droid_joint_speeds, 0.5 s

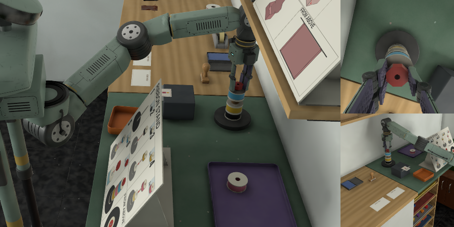R joints -39 118 97 51 64 103 -115, 842 120 153, 0 0 -100, -98 -20 0, 32. Torso joints 619. Base. Camera 339 -1027 910, 19 79 -59, 98 -19 5

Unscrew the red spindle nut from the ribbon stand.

[0.00, 0.07, 0.14, 0.02, -0.13, -0.06, -1.48, 0.99, 0.000, 0.000, 0.000, 0.000]
